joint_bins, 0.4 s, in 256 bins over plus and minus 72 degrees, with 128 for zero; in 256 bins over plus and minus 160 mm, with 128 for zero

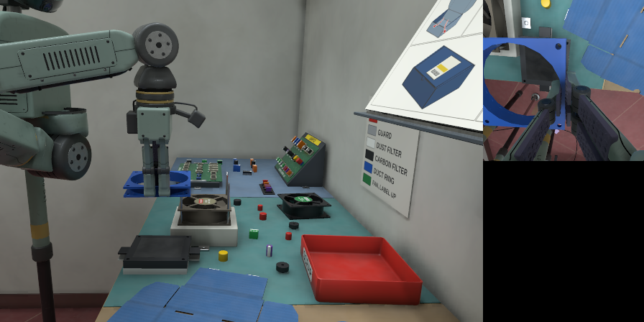R joints 108 110 -62 120 -54 101 17, 486 -213 174, 0 7 -100, 7 -100 -7, 3. Torso joints 566. Base. Camera 592 -880 366, 7 98 -21, 100 -6 3

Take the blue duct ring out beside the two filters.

131 118 111 141 111 115 133 0 128 128 128 128
